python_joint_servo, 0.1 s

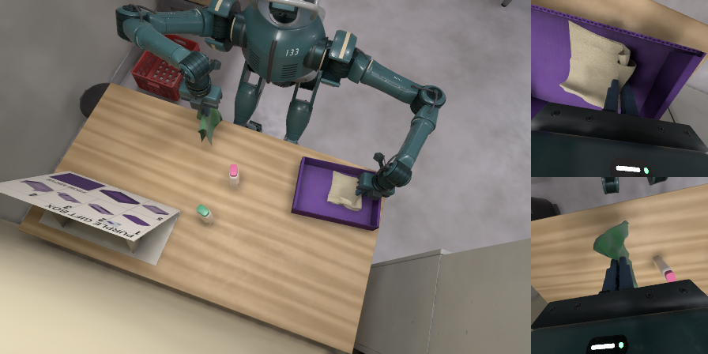R joints 121 36 -90 101 -62 102 -115, 402 -132 1023, 0 0 -100, -5 100 0, 3. L joints 104 80 -101 95 -78 89 -159, 422 438 849, 3 -18 -98, -12 98 -19, 7. Torso joints 249. Base. Camera 860 174 1883, -34 -6 -94, -32 95 5
right.servo_j([2.106, 0.628, -1.575, 1.755, -1.076, 1.788, -2.014])
right.gripper.move(0.003)
left.servo_j([1.814, 1.400, -1.755, 1.652, -1.354, 1.547, -2.769])
left.gripper.move(0.007)
torso.move(0.249)
base.move(0.000, 0.000, 0.000)

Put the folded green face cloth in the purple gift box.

right.gripper.move(0.000)
left.servo_j([1.821, 1.397, -1.753, 1.666, -1.382, 1.560, -2.751])
left.gripper.move(0.022)
